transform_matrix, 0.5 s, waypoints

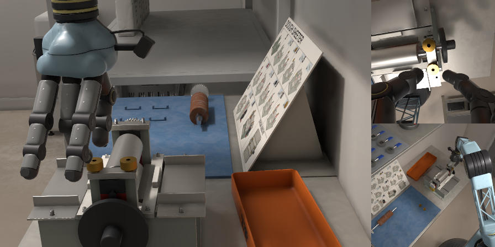R 664 -389 217, 1 1 -100, -12 -99 -1, 32, tips 0 -29 176, 30 125 157, 0 27 178, -30 123 159. Camera 892 -1083 503, -12 93 -35, 99 11 -4
matrix: 0.993 -0.121 0.011 0.664 -0.121 -0.993 0.007 -0.389 0.010 -0.008 -1.000 0.217; gripper: 0.032; thumb: 0.000 -0.029 0.176; index: 0.030 0.125 0.157; middle: 0.000 0.027 0.178; ring: -0.030 0.123 0.159

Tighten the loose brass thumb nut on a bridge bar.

matrix: 0.992 -0.123 0.011 0.663 -0.123 -0.992 0.007 -0.390 0.010 -0.009 -1.000 0.205; gripper: 0.033; middle: 0.000 0.026 0.178; ring: -0.030 0.125 0.157
